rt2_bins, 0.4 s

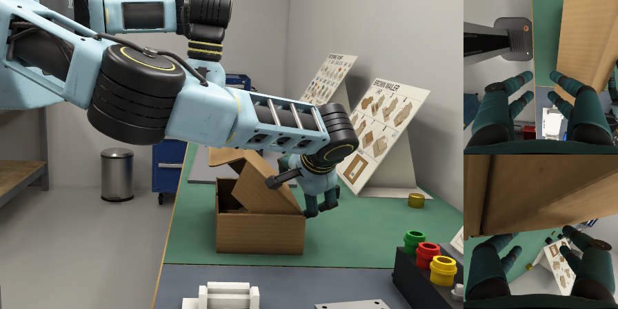R 564 -38 92, 0 77 -64, -44 58 69, 64, tips 18 -40 132, 19 41 131, -19 40 131, -19 -40 131. L 361 -39 192, -9 0 -100, 100 0 -9, 24, tips 19 21 131, 19 -19 131, -19 -19 131, -19 20 131. Base. Camera 383 -914 357, 5 97 -22, 100 -4 4

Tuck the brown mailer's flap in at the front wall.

0 128 128 128 128 128 128 107 128 128 128 128 128 128 128 128 128 128 128 128 167 132 126 130 133 128 143 128 132 128 128 123 128 128 123 128 128 133 128 128 128 128
